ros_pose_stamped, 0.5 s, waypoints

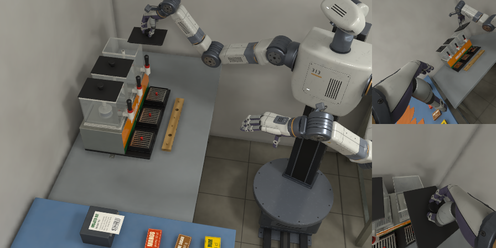R 160 -840 408, 23 -11 -97, -40 -92 1, 22, tips 15 27 124, 24 65 126, 7 64 125, -10 42 57, -22 42 51. L 573 -88 524, 0 -36 -93, 0 93 -36, 96, tips 15 12 123, 21 -106 124, 4 -106 125, -13 -107 122, -28 -104 102. Base. Camera 1471 165 1527, -59 -35 -73, -52 85 1
right_pose: {position: {x: 0.1600, y: -0.8399, z: 0.4081}, orientation: {x: 0.971, y: -0.201, z: 0.127, w: 0.032}}
right_gripper: {position: 0.0221}
right_thumb: {thumb_x: 0.0145, thumb_y: 0.0274, thumb_z: 0.1241}
right_index: {index_x: 0.0243, index_y: 0.0650, index_z: 0.1255}
right_middle: {middle_x: 0.0066, middle_y: 0.0640, middle_z: 0.1248}
right_ring: {ring_x: -0.0103, ring_y: 0.0420, ring_z: 0.0566}
right_little: {little_x: -0.0216, little_y: 0.0415, little_z: 0.0511}
left_pose: {position: {x: 0.5734, y: -0.0879, z: 0.5245}, orientation: {x: -0.002, y: 0.983, z: -0.183, w: 0.000}}
left_gripper: {position: 0.0960}
left_thumb: {thumb_x: 0.0150, thumb_y: 0.0120, thumb_z: 0.1231}
left_index: {index_x: 0.0211, index_y: -0.1057, index_z: 0.1242}
left_middle: {middle_x: 0.0040, middle_y: -0.1062, middle_z: 0.1253}
left_ring: {ring_x: -0.0126, ring_y: -0.1069, ring_z: 0.1215}
left_little: {little_x: -0.0281, little_y: -0.1044, little_z: 0.1022}
base: {forward: 0.0000, left: 0.0000, turn_left: 0.000}

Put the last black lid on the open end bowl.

right_pose: {position: {x: 0.2092, y: -0.9317, z: 0.3988}, orientation: {x: 0.971, y: -0.200, z: 0.129, w: 0.033}}
right_gripper: {position: 0.0075}
right_thumb: {thumb_x: 0.0154, thumb_y: 0.0358, thumb_z: 0.1224}
right_index: {index_x: 0.0228, index_y: 0.0611, index_z: 0.1244}
right_middle: {middle_x: 0.0065, middle_y: 0.0608, middle_z: 0.1237}
right_ring: {ring_x: -0.0105, ring_y: 0.0423, ring_z: 0.0564}
right_little: {little_x: -0.0212, little_y: 0.0415, little_z: 0.0510}
left_pose: {position: {x: 0.5730, y: -0.0879, z: 0.5246}, orientation: {x: -0.002, y: 0.983, z: -0.183, w: 0.000}}
base: {forward: -0.0002, left: -0.0001, turn_left: 0.000}
